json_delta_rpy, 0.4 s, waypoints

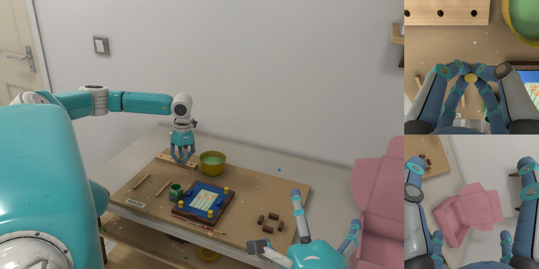R 438 -284 361, 59 78 -22, 78 -48 40, 126, tips 0 -73 123, 72 0 123, 0 72 123, -72 0 123. L 485 402 90, 0 1 -100, 100 -9 0, 7, tips 0 9 122, 10 0 123, 0 -12 123, -11 0 123. Base. Camera 104 -590 771, 37 80 -48, 91 -41 1

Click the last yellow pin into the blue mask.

{"right": {"position": {"x": 0.2, "y": -0.1, "z": -0.1}}, "left": {"position": {"x": 21.3, "y": -83.6, "z": -6.2}, "rotation": {"roll": 0.0, "pitch": -0.1, "yaw": 0.1}, "grip": 0.00, "thumb": {"thumb_x": 0.0, "thumb_y": -11.8, "thumb_z": -6.9}, "index": {"index_x": -20.2, "index_y": 0.0, "index_z": -13.0}, "middle": {"middle_x": 0.0, "middle_y": 18.6, "middle_z": -11.7}, "ring": {"ring_x": 19.8, "ring_y": 0.0, "ring_z": -12.3}}}
